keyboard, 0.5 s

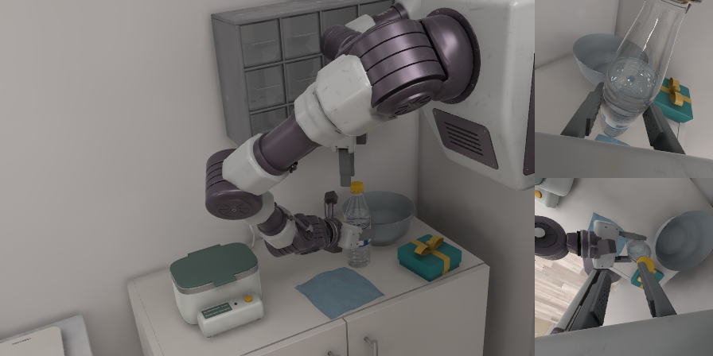R 128 553 1153, 0 100 0, 27 0 96, 44. L 160 710 1195, 61 40 69, 75 0 -66, 56. Camera 1607, -4 42 91, 100 10 0

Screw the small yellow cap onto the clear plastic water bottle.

R> a16 r11 s17 L> a55 r8 w52 q12 x4
